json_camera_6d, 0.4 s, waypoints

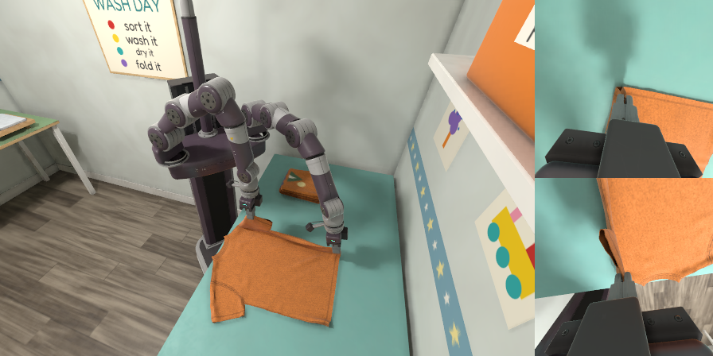R -67 152 1005, 0 78 63, -31 60 -74, 4. L 269 277 960, 23 80 56, -30 60 -74, 3. Base. Camera 1662, 0 -78 -63
{"right": {"position": [-0.067, 0.152, 1.005], "rotation": [0.950, 0.197, -0.243, -0.313, 0.600, -0.736], "gripper": 0.004}, "left": {"position": [0.269, 0.277, 0.960], "rotation": [0.925, 0.004, -0.379, -0.305, 0.602, -0.738], "gripper": 0.003}, "base": [0.000, 0.000, 0.000]}

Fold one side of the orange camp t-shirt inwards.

{"right": {"position": [-0.089, 0.203, 0.961], "rotation": [0.949, 0.200, -0.242, -0.314, 0.595, -0.740], "gripper": 0.005}, "left": {"position": [0.261, 0.295, 0.945], "rotation": [0.920, -0.018, -0.391, -0.303, 0.599, -0.741], "gripper": 0.005}, "base": [0.000, 0.000, 0.000]}
